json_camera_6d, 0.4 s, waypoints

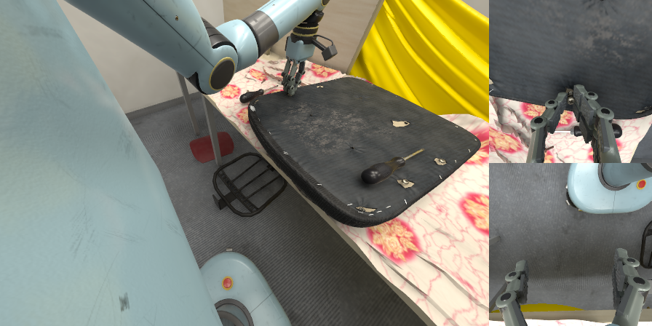R 253 379 159, 0 62 78, -55 -65 52, 104. L 158 -250 552, 0 62 79, -84 43 -33, 9. Camera 1104, 0 -62 -78
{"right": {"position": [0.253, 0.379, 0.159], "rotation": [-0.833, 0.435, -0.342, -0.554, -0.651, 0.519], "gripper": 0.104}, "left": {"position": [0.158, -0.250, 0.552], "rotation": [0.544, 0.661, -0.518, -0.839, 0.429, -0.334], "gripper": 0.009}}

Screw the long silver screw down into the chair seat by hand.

{"right": {"position": [0.253, 0.379, 0.159], "rotation": [-0.832, 0.436, -0.342, -0.554, -0.651, 0.519], "gripper": 0.104}, "left": {"position": [0.157, -0.250, 0.552], "rotation": [-0.388, 0.729, -0.565, -0.922, -0.303, 0.242], "gripper": 0.008}}
